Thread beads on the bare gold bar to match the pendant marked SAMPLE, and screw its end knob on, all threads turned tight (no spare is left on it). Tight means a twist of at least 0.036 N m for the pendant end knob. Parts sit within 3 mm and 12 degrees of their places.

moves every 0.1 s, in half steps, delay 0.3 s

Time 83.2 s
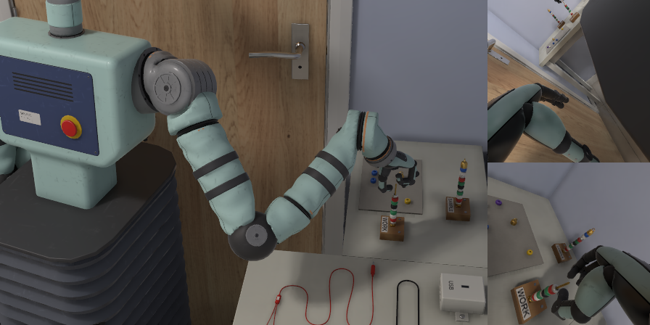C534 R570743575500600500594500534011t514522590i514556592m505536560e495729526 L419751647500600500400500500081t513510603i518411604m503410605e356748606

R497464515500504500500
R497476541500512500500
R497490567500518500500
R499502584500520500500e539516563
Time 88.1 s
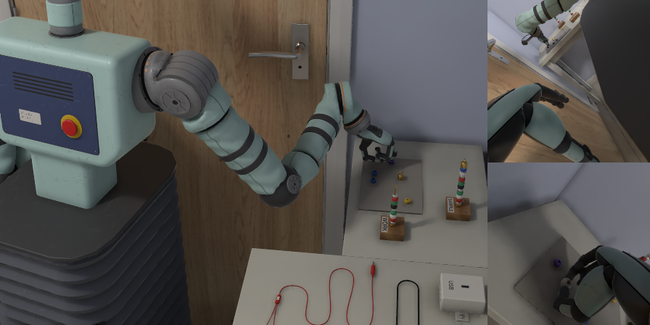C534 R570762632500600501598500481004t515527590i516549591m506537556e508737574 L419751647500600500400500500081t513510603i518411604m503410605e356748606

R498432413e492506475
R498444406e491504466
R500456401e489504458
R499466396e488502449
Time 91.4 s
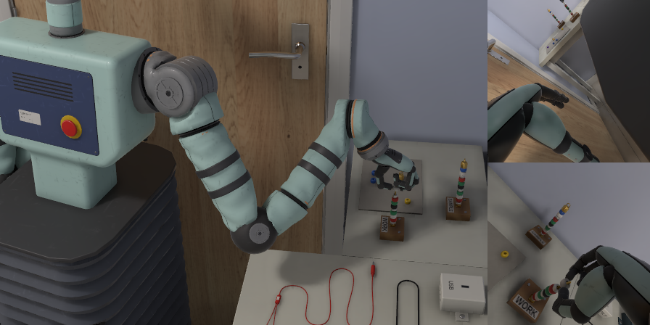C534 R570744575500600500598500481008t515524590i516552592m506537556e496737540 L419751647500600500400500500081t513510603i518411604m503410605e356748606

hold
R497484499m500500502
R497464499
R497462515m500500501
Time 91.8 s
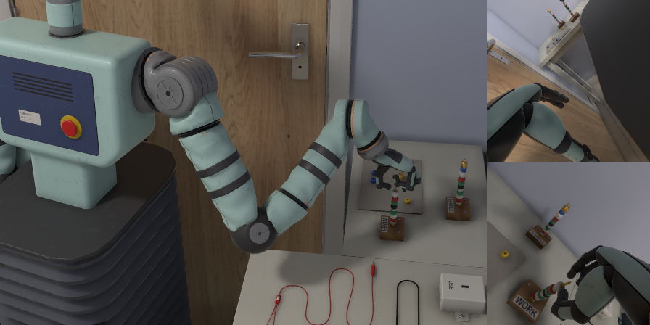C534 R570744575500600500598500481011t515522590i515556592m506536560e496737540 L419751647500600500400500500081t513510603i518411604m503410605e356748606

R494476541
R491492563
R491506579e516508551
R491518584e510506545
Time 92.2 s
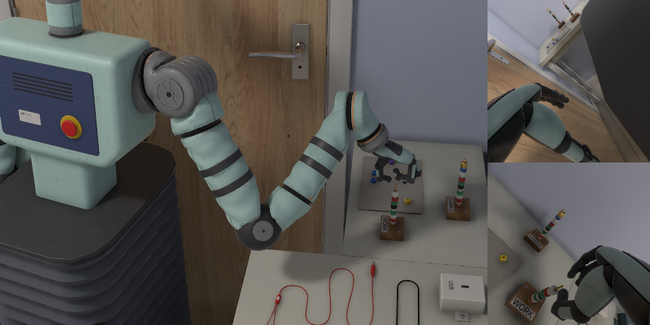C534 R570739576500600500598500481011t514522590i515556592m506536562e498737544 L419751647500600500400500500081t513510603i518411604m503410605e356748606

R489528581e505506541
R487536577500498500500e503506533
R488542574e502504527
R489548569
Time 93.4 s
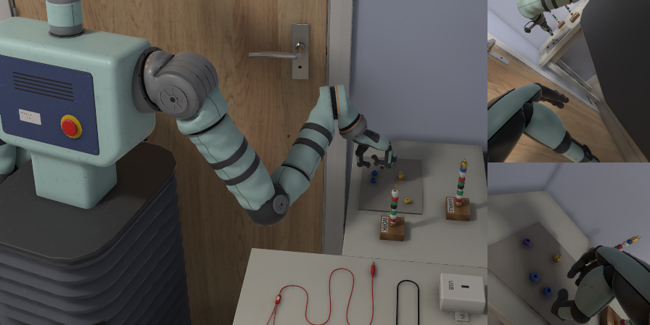C534 R566761619500600499598500482011t515522590i515556592m506536562e502740564 L419751647500600500400500500081t513510603i518411604m503410605e356748606

R497510499
R497532499e502498483
R496540498e502496480
R496534498
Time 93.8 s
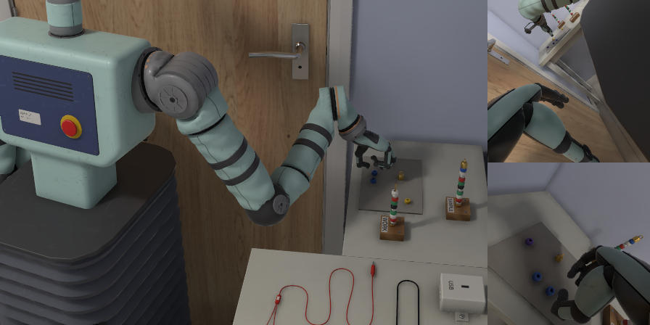C534 R565762619500600500598500483011t515522590i515556592m506536562e502740564 L419751647500600500400500500081t513510603i518411604m503410605e356748606

R499522498
R497512499
R497504499
hold
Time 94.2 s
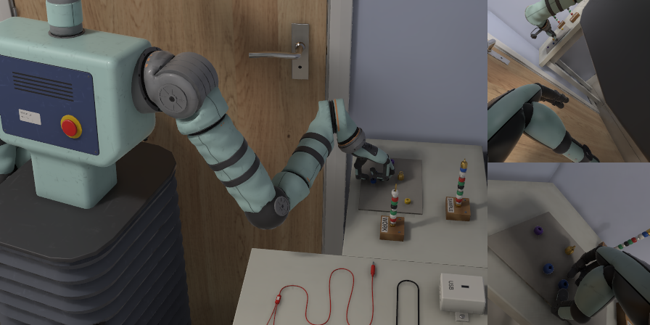C534 R565770619500600500598500483011t515522590i515556592m506536562e502740561 L419751647500600500400500500081t513510603i518411604m503410605e356748606

hold
Rt500503500i500498500
Rt500505500i500496500
hold
Ri500496501
Ri500496501
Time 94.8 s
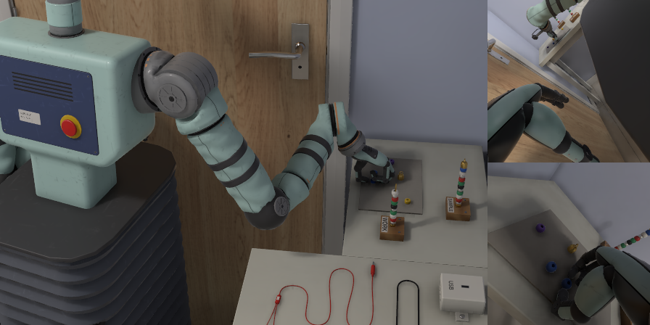C534 R565771619500600500598500482010t515524590i515555591m506536562e502740561 L419751647500600500400500500081t513510603i518411604m503410605e356748606

Ri500496501
Rt500498500i500499500
Rt500501499i500499499m500500498
Rm500500497
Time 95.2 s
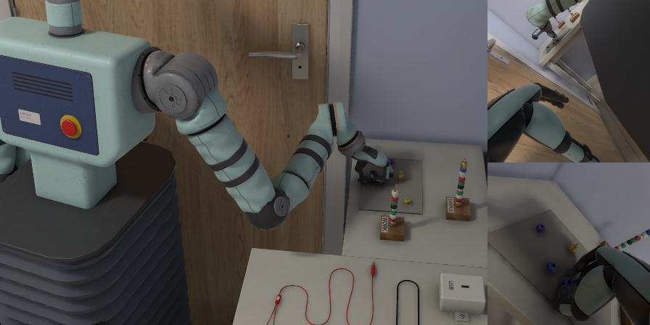C534 R565771619500600500598500482004t514527590i515551591m506536562e502740561 L419751647500600500400500500081t513510603i518411604m503410605e356748606

Rt500503499i500498500
Rm500500497
hold
Rt501502499i500497499m500500497
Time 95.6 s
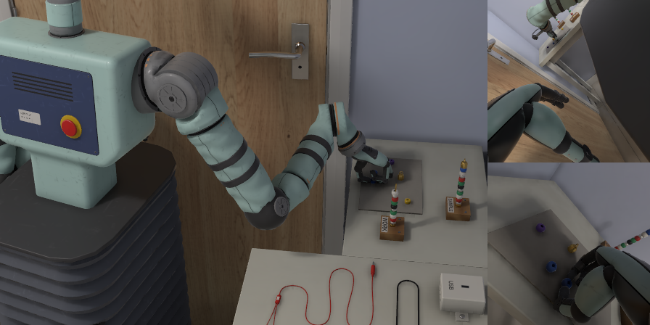C534 R565771619500600500598500482004t514527590i515550591m506537560e502740561 L419751647500600500400500500081t513510603i518411604m503410605e356748606

R497496499
R497482499
R498464497t500503500
R498444489
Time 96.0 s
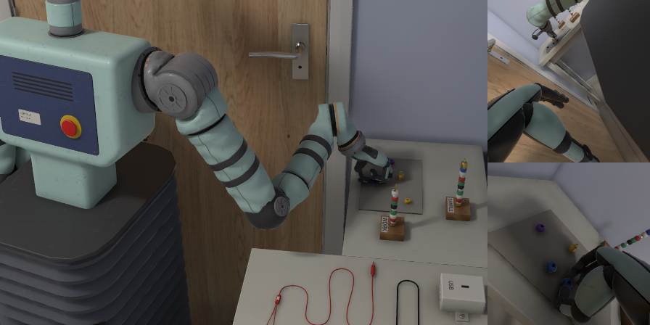C534 R565771619500600500598500482003t515527590i515549591m506537557e502740561 L419751647500600500400500500081t513510603i518411604m503410605e356748606

R499428482
R501416467e505498504
R503410450e506496499
R505416434e503498494
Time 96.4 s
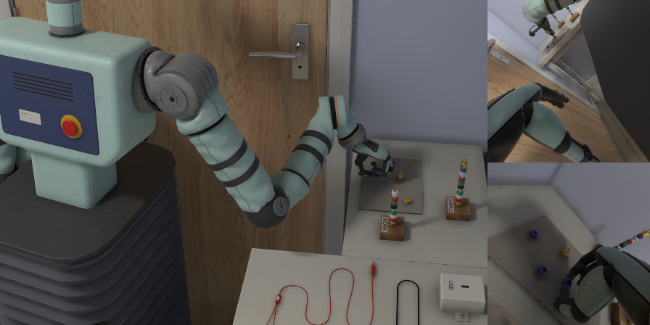C534 R565762617500600500598500483003t514527590i515549591m506537556e502740562 L419751647500600500400500500081t513510603i518411604m503410605e356748606

R506426423e501498490
R508440412e500496477
R509454404e498494462
R507470401e494492446
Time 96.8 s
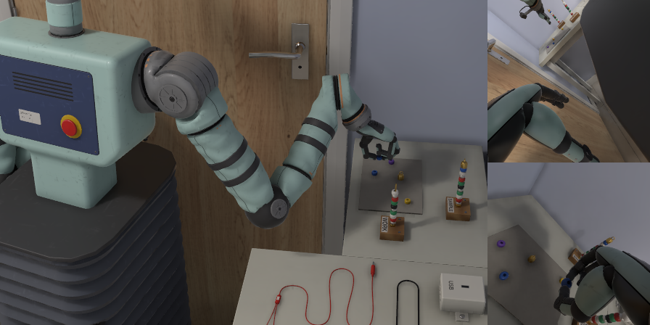C534 R566746608500600500598500483003t514527591i515549591m506537556e502740561 L419751647500600500400500500081t513510603i518411604m503410605e356748606

R505482406e489490437
R506492427
R504498451
R501498474
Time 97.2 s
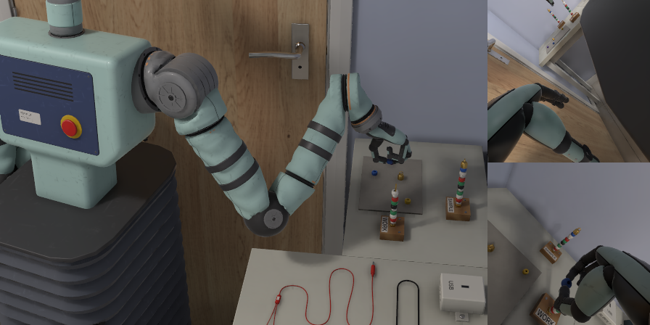C534 R569736585500600500599500483003t514527591i515549591m506537556e501738549 L419751647500600500400500500081t513510603i518411604m503410605e356748606

hold
hold
hold
hold
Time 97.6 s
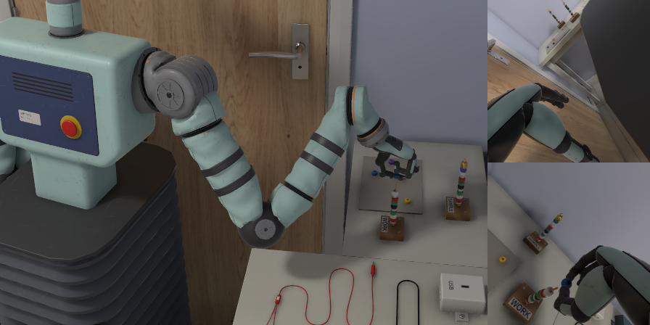C534 R570736575500600500598500483003t514527591i515549591m506537556e499737544 L419751647500600500400500500081t513510603i518411604m503410605e356748606

R497510499
R497522502
R497520502
R497514499
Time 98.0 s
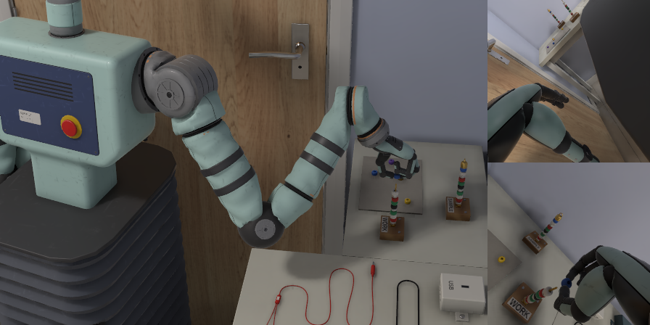C534 R570737575500600500598500483003t514527591i515549591m506537556e499737543 L419751647500600500400500500081t513510603i518411604m503410605e356748606

R499514498
R497516499t501503499i500498500
R497508499
hold
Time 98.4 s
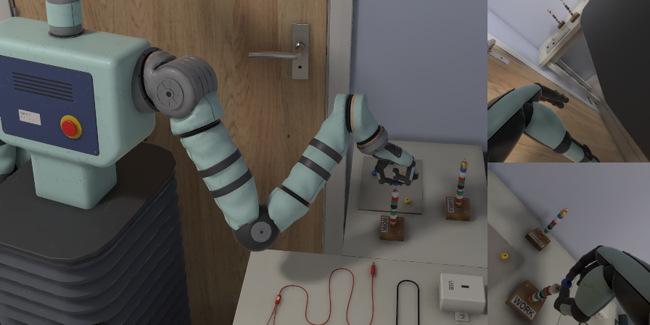C534 R570742575500600500598500483003t514527591i515549591m506537556e496737542 L419751647500600500400500500081t513510603i518411604m503410605e356748606

hold
hold
Rt500501500i500499500
Rt500499500i500501500
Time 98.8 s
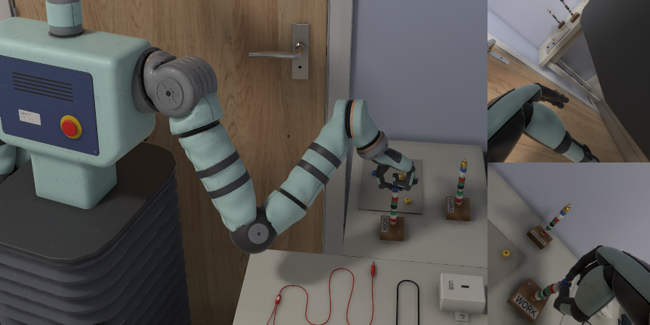C534 R570744575500600500598500482003t515528590i515550592m506537556e495738541 L419751647500600500400500500081t513510603i518411604m503410605e356748606

Rt500498500
Rt500498500i500502500
Rt500497500i500503500
Rt499495500i499506500m500500501
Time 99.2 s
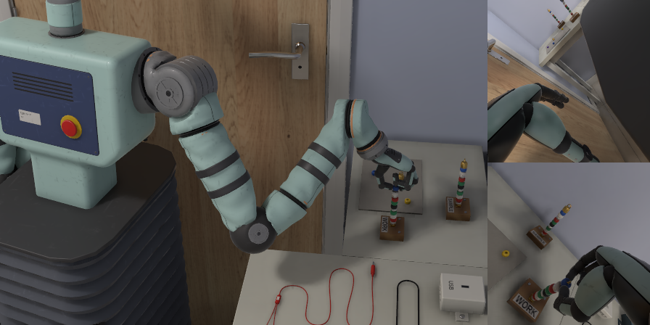C534 R570744575500600500598500483005t515526591i515551592m506537556e495738541 L419751647500600500400500500081t513510603i518411604m503410605e356748606

Rt499497500m500500503
Rt500498500m500500505
Ri500501499
R498494501m500500503
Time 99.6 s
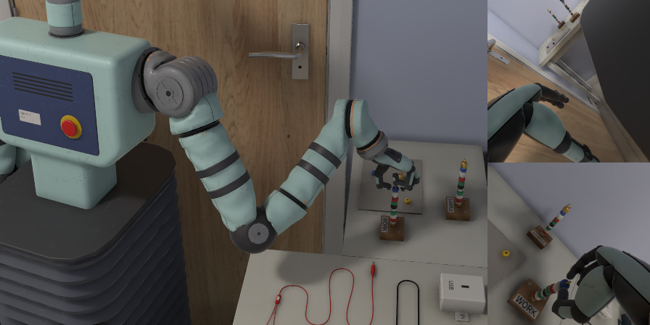C534 R570744575500600500598500483012t514522591i514556592m506536557e495738541 L419751647500600500400500500081t513510603i518411604m503410605e356748606

R498476501
R498460504
R505468527500492500500
R514484555500486500500e534490522
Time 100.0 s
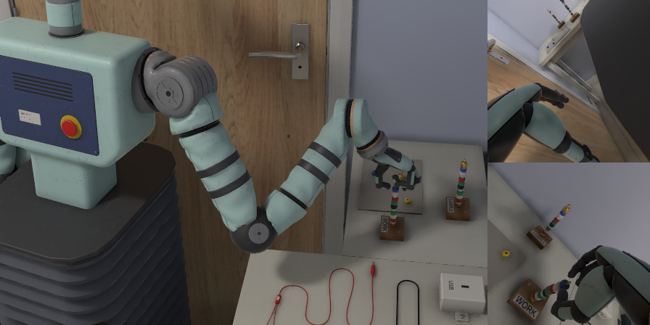C534 R570743575500600500598500483012t514522591i514557591m506536561e496738541 L419751647500600500400500500081t513510603i518411604m503410605e356748606

R517498573500484500500
R521510583500482500500
R520520586500482500500
R519528584502482499500
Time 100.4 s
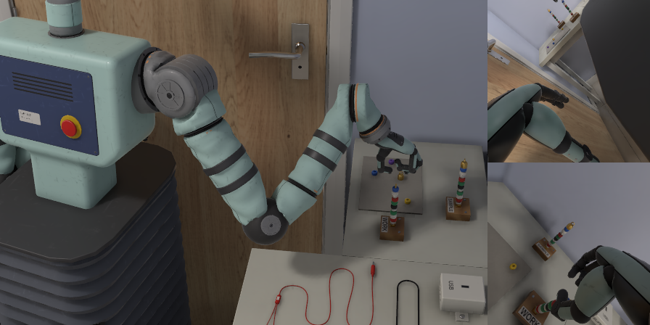C534 R572738586500600500600500491012t514522591i514557591m506536562e503736548 L419751647500600500400500500081t513510603i518411604m503410605e356748606

R517538580502482499500
R518544578502482499500
R517552573502482499500
R515556565502482499500
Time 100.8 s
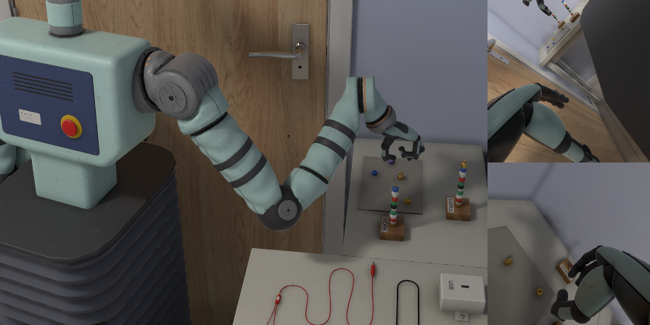C534 R577745605499600499600501505012t514522591i514557591m506536562e509734555 L419751647500600500400500500081t513510603i518411604m503410605e356748606

R510548549503482498500
R505536532503484498500
R500516516
R498502504
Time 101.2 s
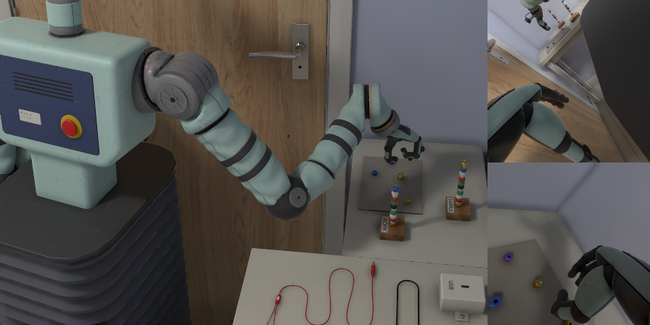C534 R581757619499600499598501518012t514522591i514557591m506536562e512733560 L419751647500600500400500500081t513510603i518411604m503410605e356748606

R497498499502498499500
hold
hold
R497520499e501500495
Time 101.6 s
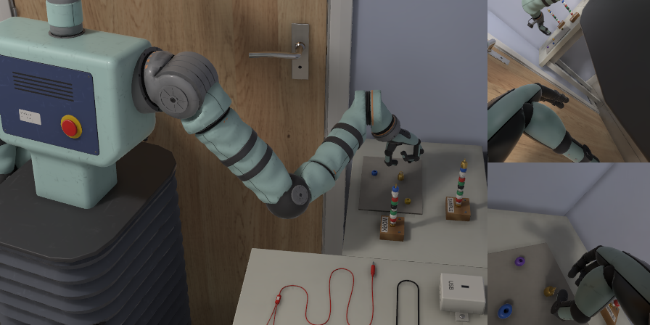C534 R582760621500600500598500522012t514522591i514557591m506536562e513733561 L419751647500600500400500500081t513510603i518411604m503410605e356748606

R497542499
R497538499
R497528499
R497518499
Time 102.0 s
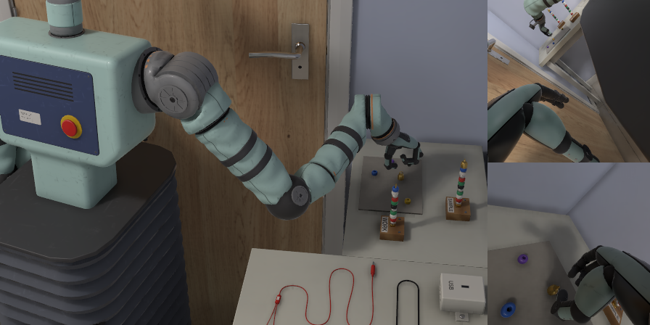C534 R582765622500600500597500523012t514522591i514557591m506536562e512733559 L419751647500600500400500499081t513510603i518411604m503410605e356749606

R497508499
hold
hold
R499496498t500503500i500498500
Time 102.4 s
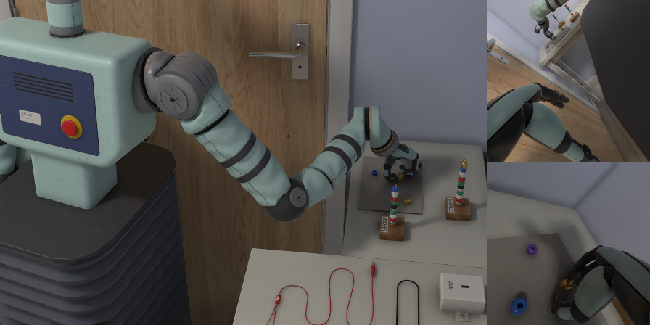C534 R582770622500600500597500523012t514522591i514557591m506536562e511734559 L419751647500600500400500500081t513510603i518411604m503410605e356748606

Rt500505500i500495500
hold
Ri500495500
R497496499t500502500i500495500
Ri500495500
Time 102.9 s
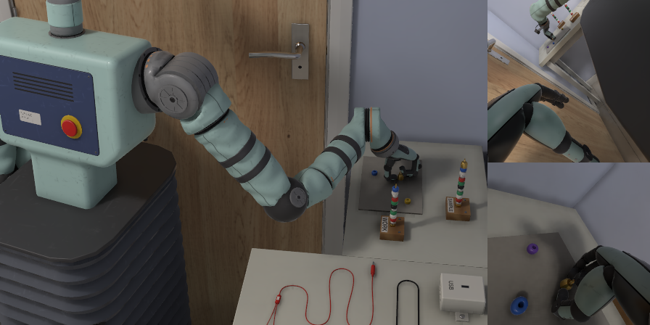C534 R582770622500600500597500523008t514525591i515554591m506536562e511734559 L419751647500600500400500500081t513510603i518411604m503410605e356748606

Rt500498499i500500499
Rt500501498i500498498
Rt501504497i501496497m500500497
Rt501505498
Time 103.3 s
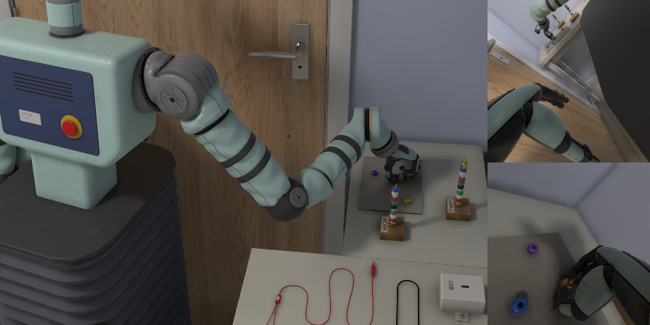C534 R582770622500600500597500523004t514527591i515550592m506536562e511734559 L419751647500600500400500500081t513510603i518411604m503410605e356748606

Rt501505499i501495499
Rm500500497
Ri501494498
Rt501506498m500500497
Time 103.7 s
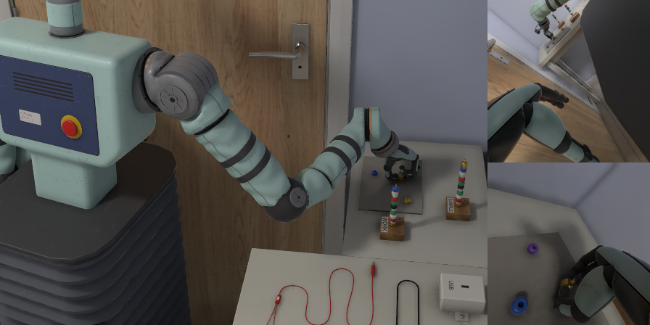C534 R582770622500600500597500523003t515527589i515549591m506536559e511734559 L419751647500600500400500500081t513510603i518411604m503410605e356748606

Ri501494497m500500497
R497494499
R497484499
R498468497500498500500t500506498m500501498
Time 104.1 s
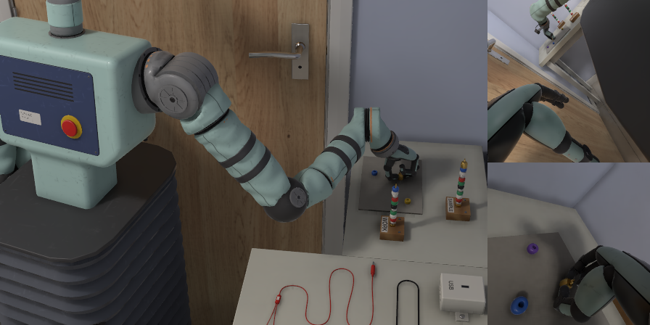C534 R582770622500600500597500523003t515527590i516549591m506536557e511734559 L419751647500600500400500500081t513510603i518411604m503410605e356748606

R495450491500488500500
R494438485500478500500
R493424472500472500500
R489420458500468500500
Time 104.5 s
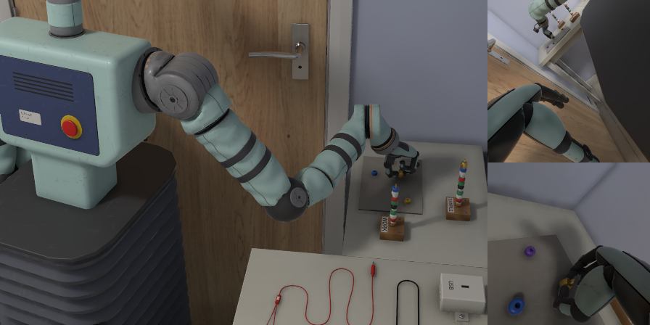C534 R582766621500600500597500525003t515527590i516549592m506537553e512733557 L419751647500600500400500500081t513510603i518411604m503410605e356748606

R485424446500468500500
R482430438498468501500
R480440431498466501500
R479450422501466502500
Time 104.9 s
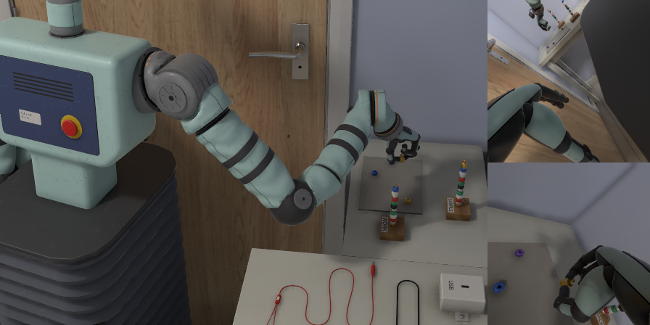C534 R580750614501600500589499545003t515527590i516549592m506537553e515727545 L419751647500600500400500500081t513510603i518411604m503410605e356748606

R478462415501466502500
R479472413498466501500e467478436
R477482414500468500500e462486448
R478492420501468502500e464488454
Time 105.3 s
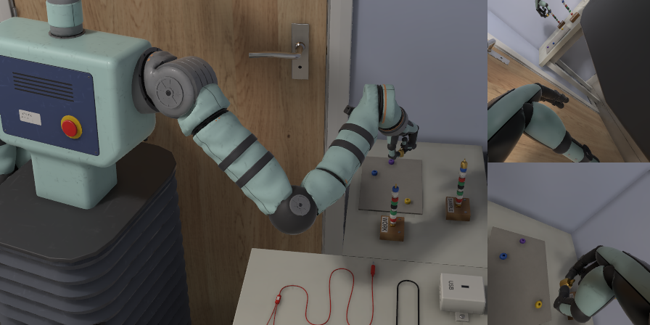C534 R576739598501600500575499566003t515527590i516549592m506537553e511719529 L419751647500600500400500500081t513510603i518411604m503410605e356749606

R484496437499468503500e477488469
R489496458498470501500
R494498478500480500500
R498502492
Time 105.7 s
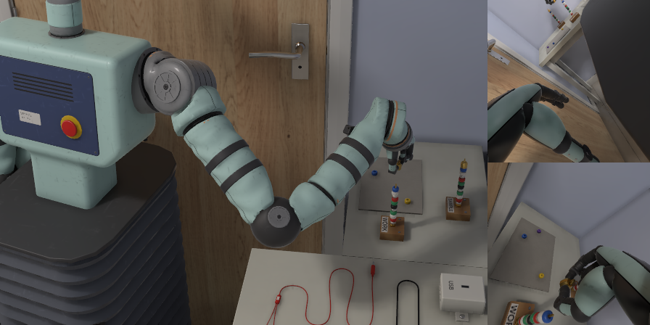C534 R572736582501600500558499581003t515527590i516549592m506537553e505717521 L419751647500600500400500500081t513510603i518411604m503410605e356748606

R497502499498500501500
R498498501
hold
hold
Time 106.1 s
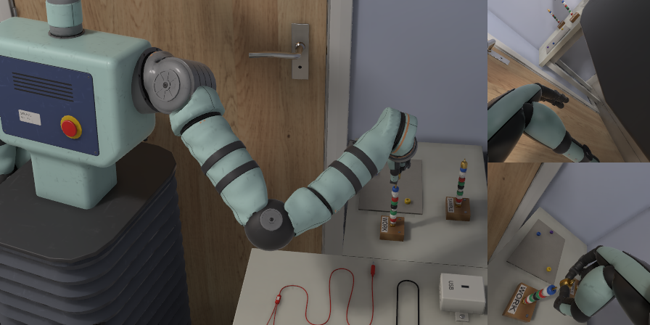C534 R570736576501600501545499589003t515527590i516549592m506537553e503716518 L419751647500600500400500500081t513510603i518411604m503410605e356748606

R495506499t501507497i501492496
R492512498t501508497
R496510500
R499506503i502491495
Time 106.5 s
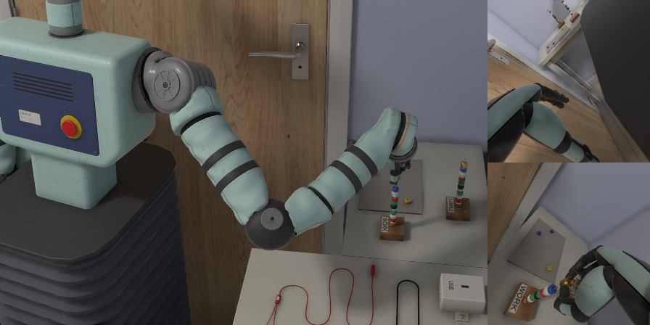C534 R570736576500600500546500589003t515527590i516549592m506537553e503716518 L419751647500600500400500500081t513510603i518411604m503410605e356748606

R502502503
R504500502
R501500502
R501502502
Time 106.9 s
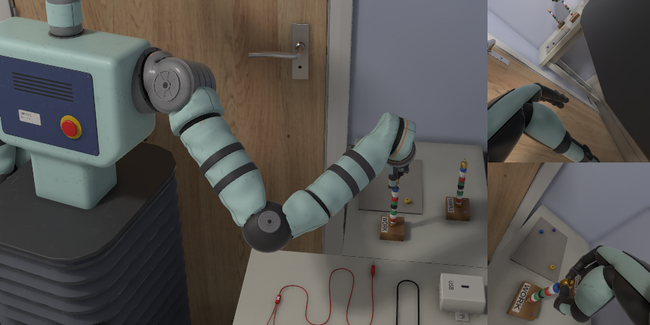C534 R570739576500600500546500589003t515527590i516549592m506537553e502717519 L419751647500600500400500500081t513510603i518411604m503410605e356748606

R500500500
R497500499
hold
hold
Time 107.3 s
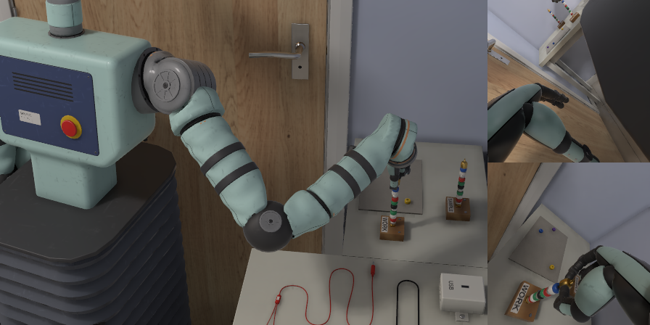C534 R571740576500600500546500589003t515527590i516549592m506537553e503718519 L419751647500600500400500500081t513510603i518411604m503410605e356748606

hold
R498500501
R497502499
R497500499t502507497i501492496
